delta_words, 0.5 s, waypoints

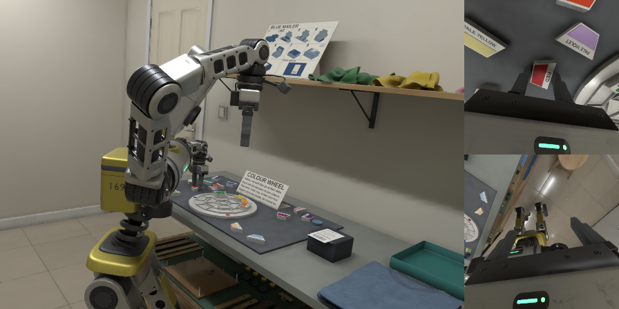R 46 147 930, 0 100 0, -3 0 -100, 110. L -128 568 1853, 0 100 0, 64 0 -77, 44. Base. Camera 598, 2 20 98, 100 -9 0

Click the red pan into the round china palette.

L right 2 up 23 near 2 close 17 B500500500
